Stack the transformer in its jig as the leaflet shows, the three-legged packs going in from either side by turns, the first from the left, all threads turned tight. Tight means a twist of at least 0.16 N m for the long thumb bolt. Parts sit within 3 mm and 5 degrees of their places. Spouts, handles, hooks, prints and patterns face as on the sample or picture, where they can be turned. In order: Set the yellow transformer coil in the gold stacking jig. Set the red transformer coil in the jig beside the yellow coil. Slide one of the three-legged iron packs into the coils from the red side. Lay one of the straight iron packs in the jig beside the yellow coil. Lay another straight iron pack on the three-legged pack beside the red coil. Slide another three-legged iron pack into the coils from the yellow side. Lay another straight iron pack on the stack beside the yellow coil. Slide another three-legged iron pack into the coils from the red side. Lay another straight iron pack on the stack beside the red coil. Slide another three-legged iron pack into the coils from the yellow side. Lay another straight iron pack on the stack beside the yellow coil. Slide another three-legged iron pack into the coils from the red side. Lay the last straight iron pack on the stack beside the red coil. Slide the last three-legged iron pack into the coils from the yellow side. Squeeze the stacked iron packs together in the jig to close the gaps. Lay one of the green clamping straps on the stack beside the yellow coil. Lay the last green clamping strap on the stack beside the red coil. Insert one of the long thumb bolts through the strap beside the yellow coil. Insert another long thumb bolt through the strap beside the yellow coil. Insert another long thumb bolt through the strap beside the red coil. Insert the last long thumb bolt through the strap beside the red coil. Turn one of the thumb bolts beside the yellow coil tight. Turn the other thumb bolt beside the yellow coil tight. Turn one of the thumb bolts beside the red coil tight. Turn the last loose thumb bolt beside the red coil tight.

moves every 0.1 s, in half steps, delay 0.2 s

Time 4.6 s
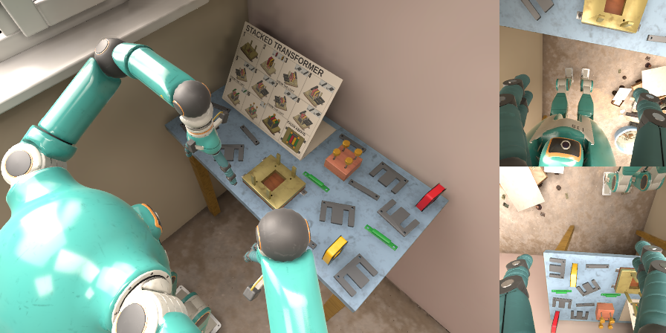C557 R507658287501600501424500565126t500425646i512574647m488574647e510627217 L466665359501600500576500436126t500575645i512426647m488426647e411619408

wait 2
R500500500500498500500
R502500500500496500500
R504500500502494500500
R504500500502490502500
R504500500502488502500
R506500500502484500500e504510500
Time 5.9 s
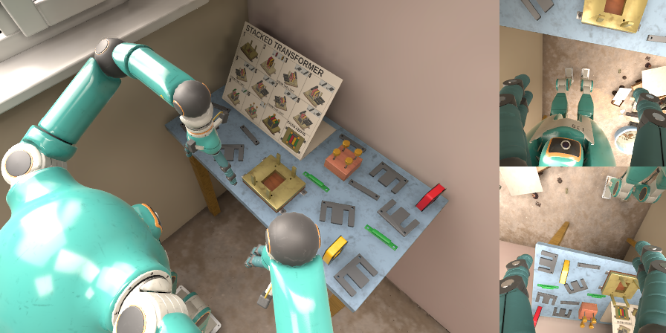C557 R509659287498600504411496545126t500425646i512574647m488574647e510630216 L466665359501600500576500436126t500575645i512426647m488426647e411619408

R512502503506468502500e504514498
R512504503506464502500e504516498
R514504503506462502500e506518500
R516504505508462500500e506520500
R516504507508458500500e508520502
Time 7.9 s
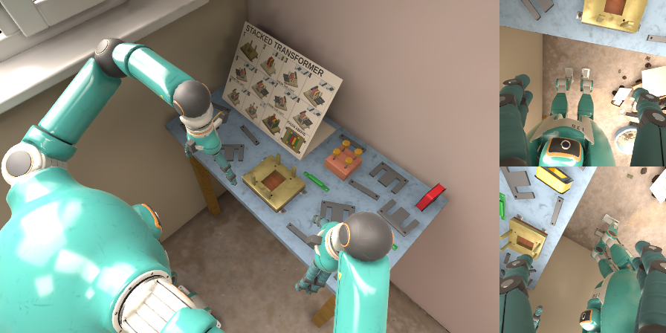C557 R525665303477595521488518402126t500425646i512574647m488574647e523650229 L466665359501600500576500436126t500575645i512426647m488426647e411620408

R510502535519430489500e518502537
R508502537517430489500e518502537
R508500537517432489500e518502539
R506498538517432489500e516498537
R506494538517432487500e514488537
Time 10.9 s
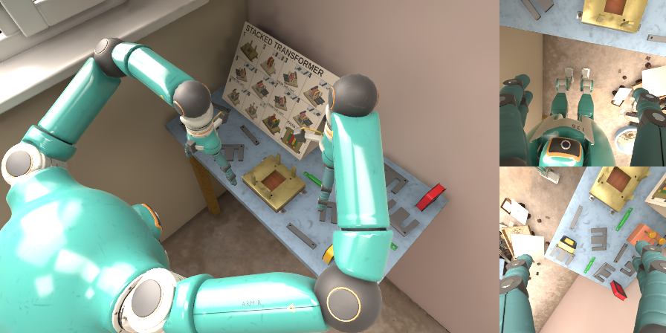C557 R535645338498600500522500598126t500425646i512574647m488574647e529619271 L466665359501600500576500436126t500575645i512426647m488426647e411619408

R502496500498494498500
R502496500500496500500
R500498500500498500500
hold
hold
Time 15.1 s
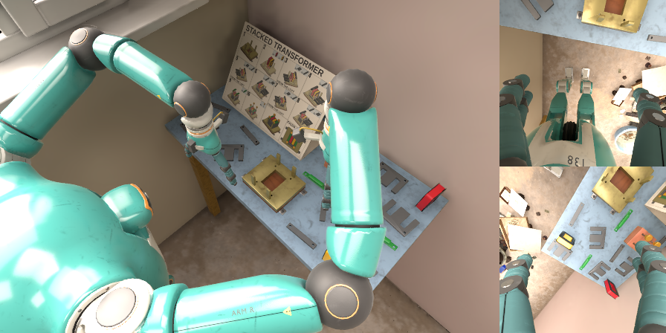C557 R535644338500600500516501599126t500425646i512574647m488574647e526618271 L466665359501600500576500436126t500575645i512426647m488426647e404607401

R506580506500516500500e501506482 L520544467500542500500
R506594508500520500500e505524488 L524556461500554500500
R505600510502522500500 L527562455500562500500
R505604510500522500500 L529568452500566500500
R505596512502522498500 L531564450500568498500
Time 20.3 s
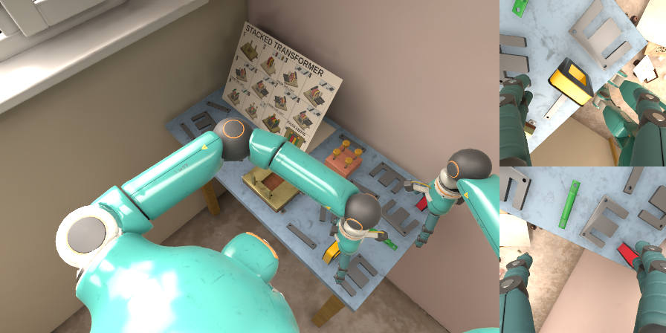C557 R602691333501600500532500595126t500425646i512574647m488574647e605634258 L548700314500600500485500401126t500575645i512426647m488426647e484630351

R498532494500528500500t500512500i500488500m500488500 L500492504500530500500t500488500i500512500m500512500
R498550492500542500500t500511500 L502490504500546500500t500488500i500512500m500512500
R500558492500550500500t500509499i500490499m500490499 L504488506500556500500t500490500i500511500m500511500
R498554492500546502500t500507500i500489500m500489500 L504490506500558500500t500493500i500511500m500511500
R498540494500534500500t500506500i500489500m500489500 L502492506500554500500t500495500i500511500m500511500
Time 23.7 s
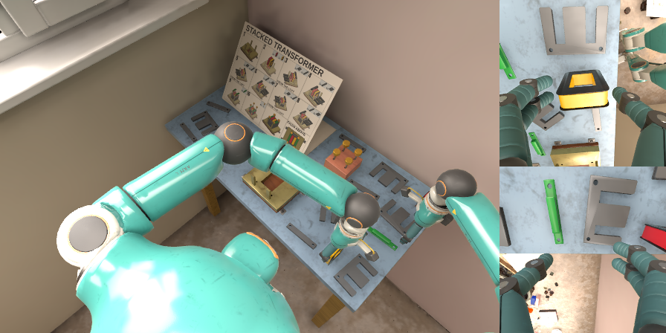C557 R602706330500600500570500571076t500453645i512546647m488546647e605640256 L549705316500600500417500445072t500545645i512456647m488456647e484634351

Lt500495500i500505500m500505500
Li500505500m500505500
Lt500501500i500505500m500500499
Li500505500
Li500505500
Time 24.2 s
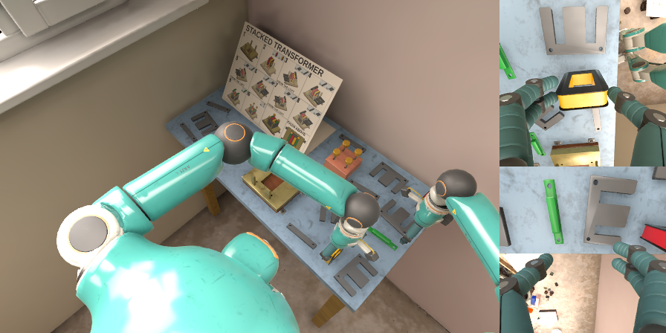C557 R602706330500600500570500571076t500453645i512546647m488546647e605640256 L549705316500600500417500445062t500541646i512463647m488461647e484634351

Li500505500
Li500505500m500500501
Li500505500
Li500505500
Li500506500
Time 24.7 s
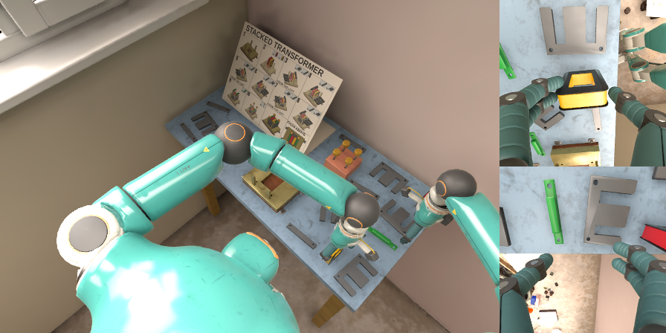C557 R602706330500600500570500571076t500453645i512546647m488546647e605640256 L549705316500600500417500445061t500542645i512469647m488459646e484634351

Li500506500
Li500506500
Li500506500
Li500506500
Li500506500
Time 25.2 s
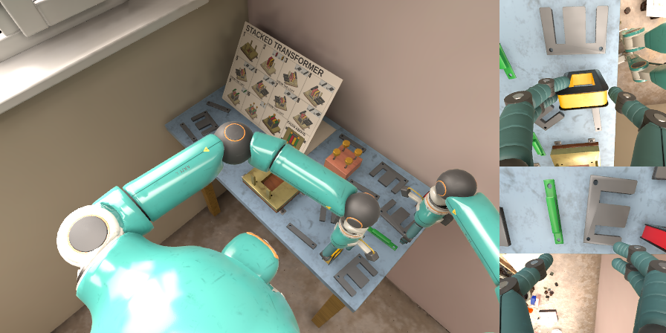C557 R602706330500600500570500571076t500453645i512546647m488546647e605640256 L549705316500600500417500445057t500542646i512477647m488459647e484634351

Li500506500
Li500506500
Li500506500
Li500506500
Li500506500
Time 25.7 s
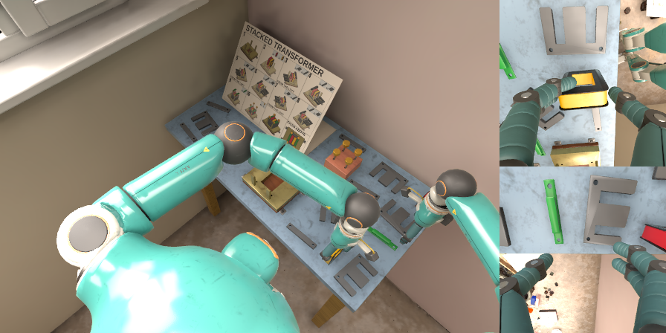C557 R602706330500600500570500571076t500453645i512546647m488546647e605640256 L549705316500600500417500445053t500542646i512485647m488459647e484634351

Li500506500
Li500506500
Lt500492499i500505497m500506499
Lt500484498i500510495m500512499
Lt500477495i500513492m500517497
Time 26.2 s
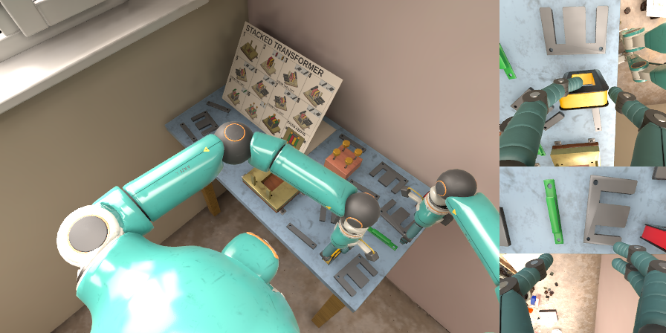C557 R602706330500600500570500571076t500453645i512546647m488546647e605640256 L549705316500600500417500445049t500542646i512493647m488460647e484634351

Lt500480496i500510495m500517497
Lt500480495i500507497m500521496
Lt500481496i500504499m500523496
Li500503500
hold
hold
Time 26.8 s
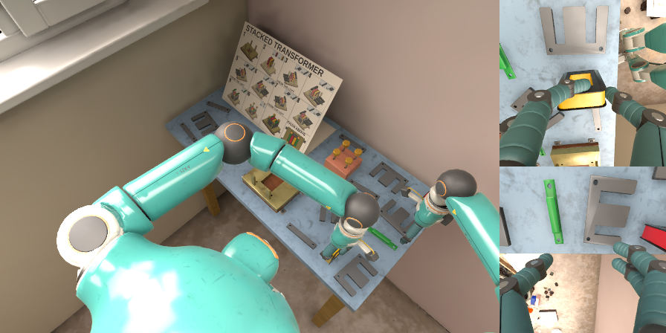C557 R602706330500600500570500571076t500453645i512546647m488546647e605640256 L549705316500600500417500445039t500536645i512501644m488459647e484634351

L500488500
L498476502
L487462519
L472454540
L456458564
L445468579
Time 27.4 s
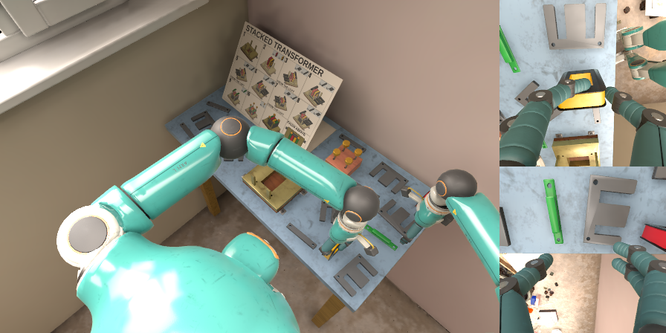C557 R602706330500600500570500571076t500453645i512546647m488546647e605640256 L547699319500600500417500445039t500536645i512501644m488459647e483631353

L441472585i500502500
L443472585
L443472585
L441472583502498500500
L441472583
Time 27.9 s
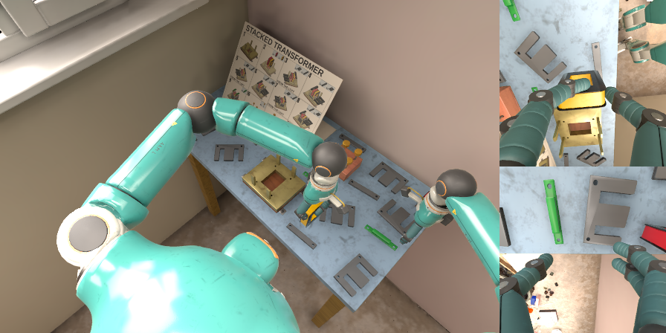C557 R602706330500600500570500571076t500453645i512546647m488546647e605640256 L530689343500600500417500445039t500536645i512501645m488459647e461625369

L443472583
L445476581
L450486575i500501499
L461512558
L472536542
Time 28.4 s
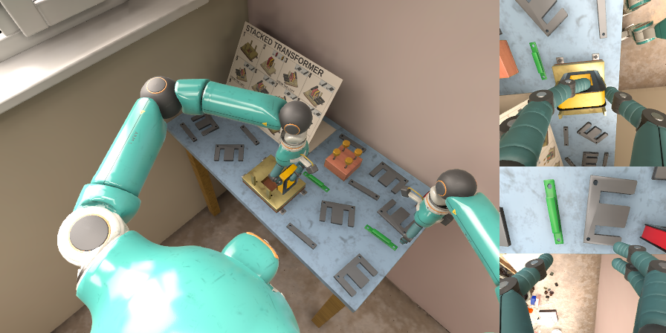C557 R602706330500600500570500571076t500453645i512546647m488546647e605640256 L515683365501600500417501444039t500536645i512501645m488459647e441622376

L480554529
L487556519i500500501m500524495
L493536510
L500510502500500500500
hold
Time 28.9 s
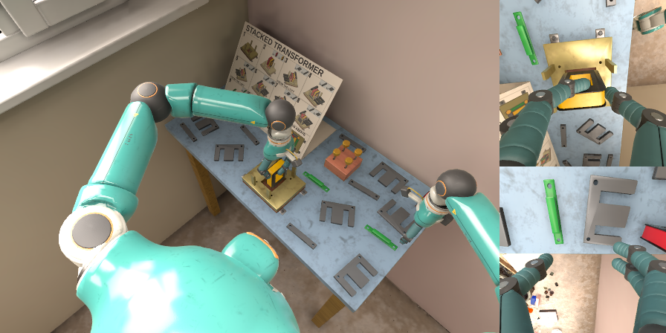C557 R602706331500600500570500571076t500453645i512546647m488546647e605640256 L510695373500600500417500444039t500536645i512501645m488459647e436628378

hold
L492502498505500488500
L486504495509502480500
L488506495509502484500
L496510496
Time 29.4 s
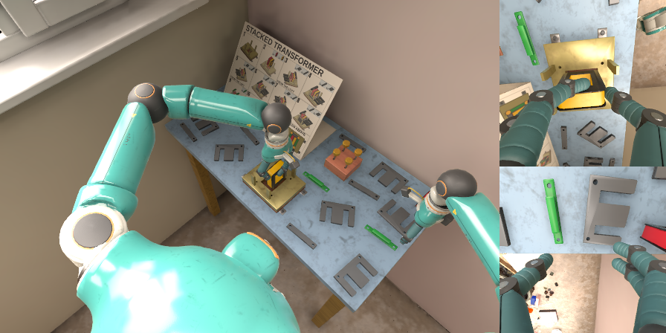C557 R602706331500600500570500571076t500453645i512546647m488546647e605640256 L509696373507600504417508444039t500536645i512501645m488459647e431629378

L498510498498500500500
L498504498496500502500
L500500502496500504500
L504502504494500508500
L508504504493500510500
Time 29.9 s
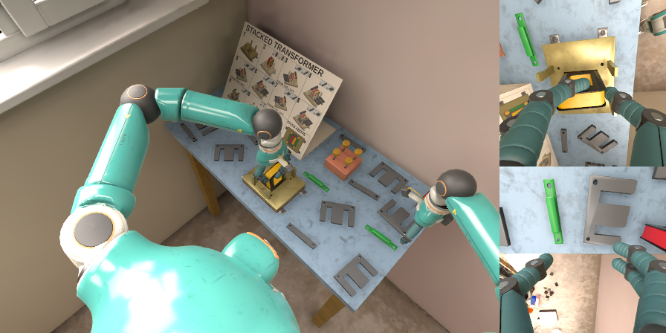C557 R602706331500600500570500571076t500453645i512546647m488546647e605640256 L508698372509600503417509445039t500536645i512501645m488459647e429630378

L508506502494500508500
L506508500496500506500e516498499
L506510500
L504510498498500502500i500499500
L502512500t500486497m500519497
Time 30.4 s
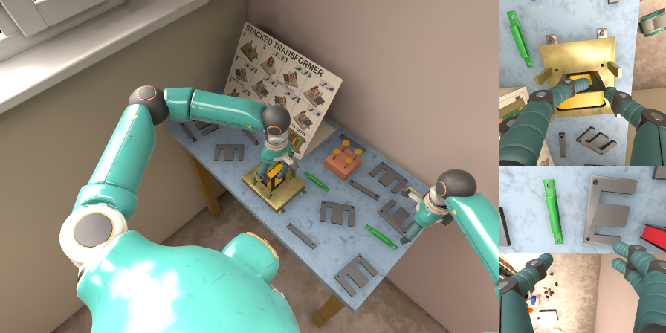C557 R602706330500600500570500571076t500453645i512546647m488546647e605640256 L510700373503600498417501445039t500535645i512500645m488459647e435631378

Lt500495499i500499500m500506499
L502502502t500501500m500499500
Lt500502500i500498500m500498500
L504500502t500503500i500496500m500497500
Lt500504500i500494501m500496500
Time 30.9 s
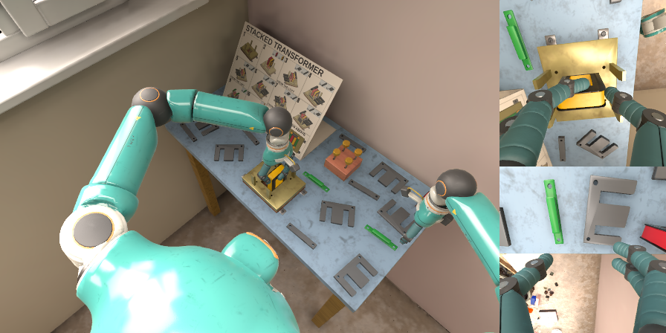C557 R602706330500600500570500571076t500453645i512546647m488546647e605640256 L510702373502600497417501444042t500538645i512500645m488457647e435632378

Lt500512500i500475501m500489500
Lt500516500i500467501m500488500
Lt500511500i500466501m500493500
Lt500502500i500473501m500499500
Lt500495500m500504499
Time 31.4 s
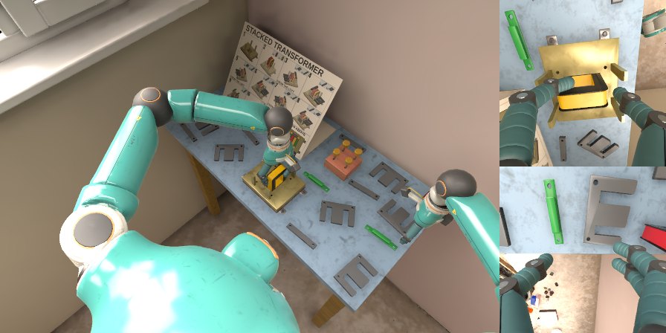C557 R602706330500600500570500571076t500453645i512546647m488546647e605640256 L511702373502600497417501444077t500553645i512471646m488446647e436632378

R502498502 L500496500t500493500i500492500m500506500
R511484515 L498478500m500507500
R522470531 L498460502500498500500t500504500i500493500m500500501
R535458546 L489462513500492498500t500508500i500491500m500496500
R543456557 L479474525500486500500t500507500
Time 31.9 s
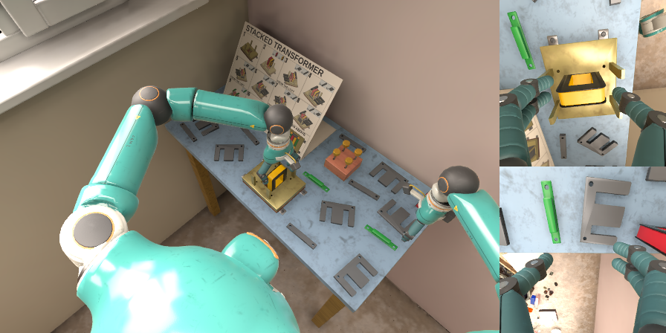C557 R604704333500600500570500571076t500453645i512546647m488546647e605640257 L511698373502600498417501444076t500547645i512455647m488452647e435631378

R545464561 L470490534500480502500
R543478559 L463504544502474500500
R543492557 L451516559502466500500
R543498557 L438518571500460500500
R537504550 L436520574500458502500
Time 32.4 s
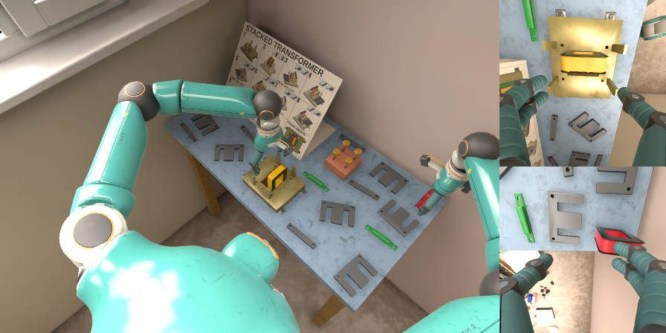C557 R616695349499600500570501571076t500453645i512546647m488546647e597637277 L502695384503600499431501427090t500554645i512447647m488447647e426628379

R534508542 L438520573500458502500
R523508525 L438522575502456502500
R510504509 L434522576502454500500
L433520578502454500500e470502496
L433520578502454502500
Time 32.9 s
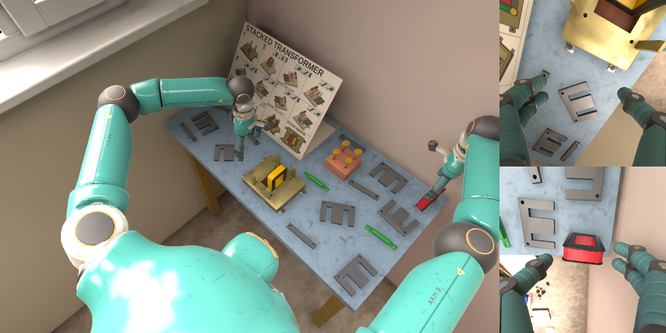C557 R622696358499600500570501571077t500453645i512546647m488546647e586637293 L486701403502600500462501407090t500554645i512447647m488447647e416630378

L433520578500456502500
L433524578500456502500
L433522578502454502500
L433522578502454502500
L436522576502456502500
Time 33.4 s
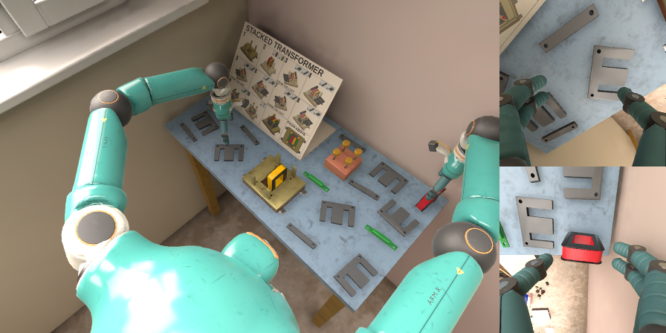C557 R623697358500600500570500571077t500453645i512546647m488546647e586637293 L465707427501600501509501400090t500554645i512447647m488447647e410633378

L438520575500456502500
L446516565500462500500
L459514550502472500500
L476508529502484502500
L491502510
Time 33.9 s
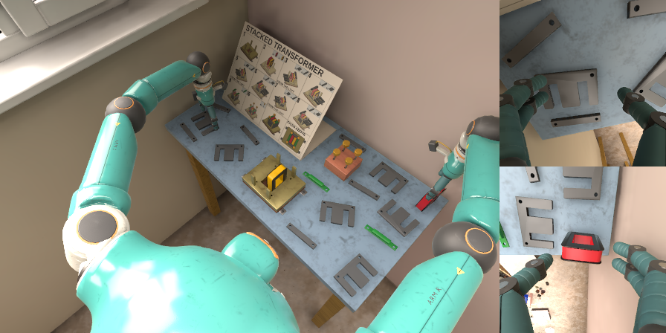C557 R623696358500600500570500571077t500453645i512546647m488546647e586637293 L450712445500600500545500411090t500554645i512447647m488447647e418640378

hold
hold
R498512500500502498500
R496524500
R498528498500502500500
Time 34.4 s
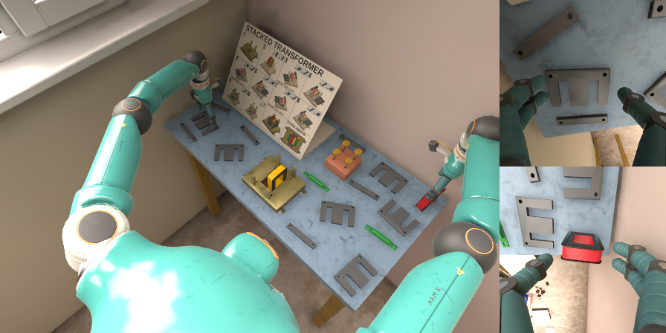C557 R622697358500600500571500571077t500453645i512546647m488546647e586637292 L449712446500600501547501412090t500554645i512447647m488447647e420640378

R500524498
R500520500
R500516502
hold
hold
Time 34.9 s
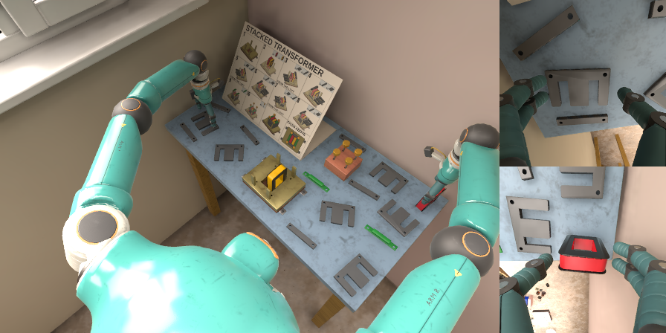C557 R622703358500600500571500570077t500453645i512546647m488546647e586640292 L449712446499600501547501412090t500554645i512447647m488447647e420640378

hold
Rt500505500i500495500m500495500
hold
Rt500505500
Rt500505500i500495500m500495500
Rt500505500i500495500m500495500
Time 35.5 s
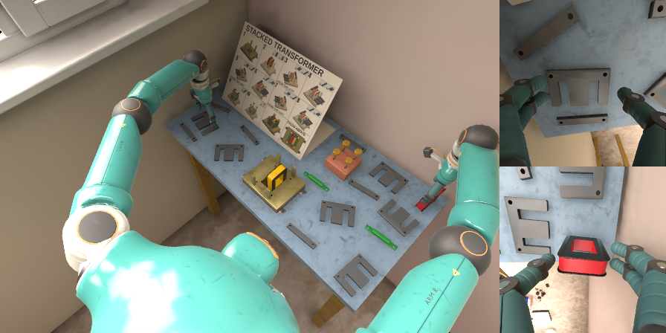C557 R622704358500600500571500570068t500457645i512542647m488542647e586640293 L449712446499600501547501412090t500554645i512447647m488447647e420640378

Rt500505500i500495500m500495500
Rt500500501i500495500m500500499
Rt500499500i500495500
Ri500495500
Ri500495500
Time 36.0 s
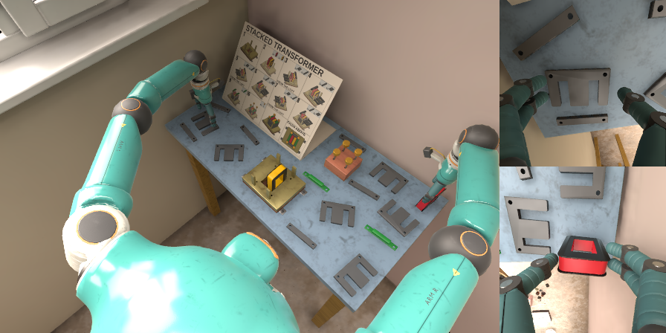C557 R622704358500600500571500570062t500459646i512536647m488540647e586640293 L449712446499600501547501412090t500554645i512447647m488447647e420640378

R498500500i500495500m500500501
Ri500495500
Ri500494499
Ri500494500
Ri500495500
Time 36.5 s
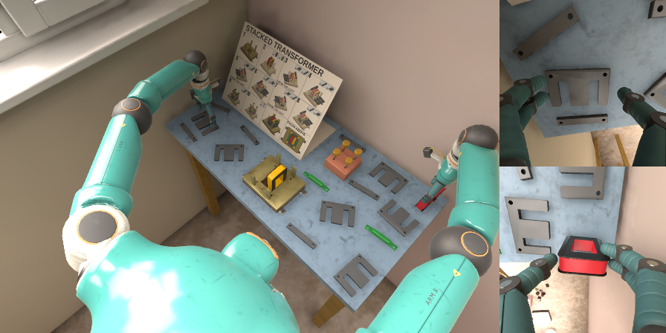C557 R622704358500600500571500570060t500459645i512529647m488541647e586640292 L449712446499600501547501412090t500554645i512447647m488447647e420640378

Ri500495500
Ri500495500
Ri500495500
Ri500495500
Ri500495500
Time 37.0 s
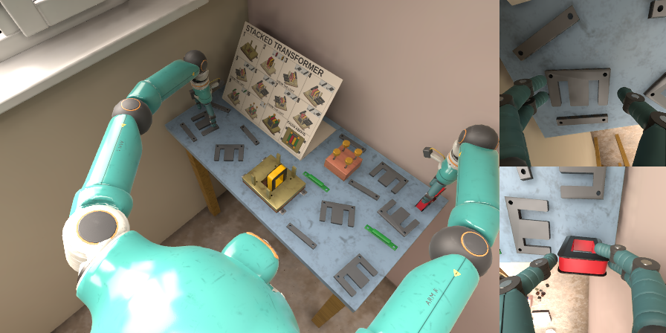C557 R622704358500600500571500570056t500459645i512521647m488541647e586641292 L449712446499600501547501412090t500554645i512447647m488447647e420640378

Ri500495500
Ri500495500
Ri500495500
Ri500495500
Ri500495500
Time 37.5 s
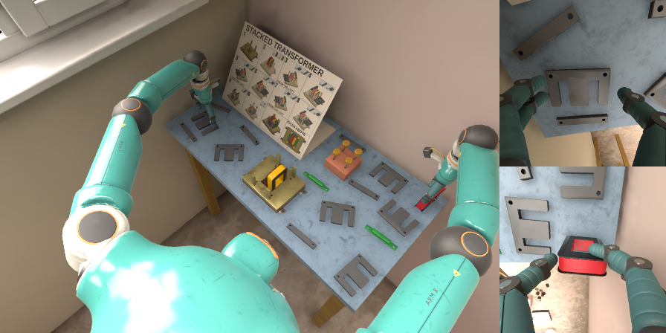C557 R622704358500600500571500570052t500459645i512514647m488541647e586641292 L449712446499600501547501412090t500554645i512447647m488447647e420640378

Ri500495500
Ri500495500
Ri500494500
Rt500504500i500497499m500498500
Rt500512499i500493497m500491499
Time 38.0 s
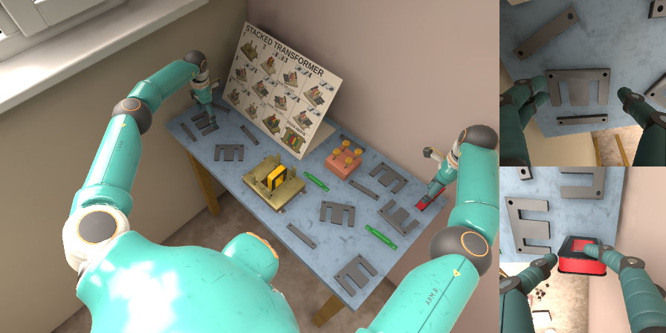C557 R622704358500600500571500570049t500459645i512509647m488541647e586641292 L449712446499600501547501412090t500554645i512447647m488447647e420640378

Rt500520497i500488494m500485498
Rt500521495i500487493m500483497
Rt500520495i500490495m500480496
Rt500520495i500494498m500477496
Rt500519496i500496499
